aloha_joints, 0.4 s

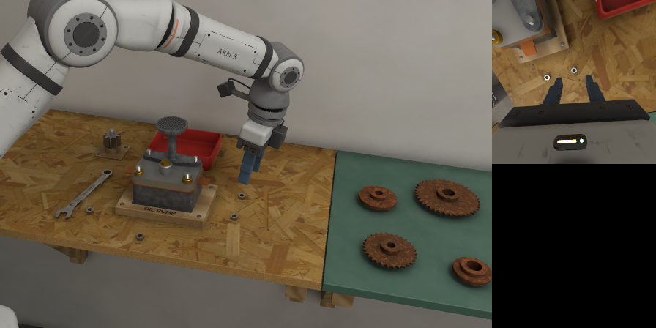R joints 37 39 76 7 71 -127, 559 -345 66, -3 16 -99, 100 -3 -4, 43. Torso joints 358. Camera -359 -632 685, 81 26 -53, 34 -94 6
[0.645, 0.689, 1.330, 0.118, 1.248, -2.223, 0.39, 0.358]

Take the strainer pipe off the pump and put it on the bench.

[0.610, 0.545, 1.317, 0.068, 1.353, -1.581, 0.73, 0.358]
